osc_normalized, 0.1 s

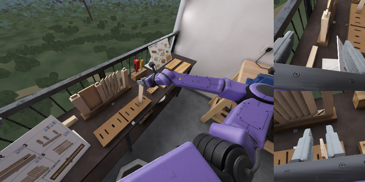R 554 -248 1065, 74 33 -58, 39 -92 -3, 28. L 489 396 1179, 52 -69 -49, -84 -53 -15, 94. Base. Camera 123 -32 1483, 62 -27 -73, -40 -92 0

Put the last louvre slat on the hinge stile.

[-0.006, 0.002, -0.044, 0.000, 0.000, 0.000, 0.41, 0.000, 0.000, 0.000, 0.000, 0.000, 0.000, -1.00, 0.000, 0.000, 0.000]
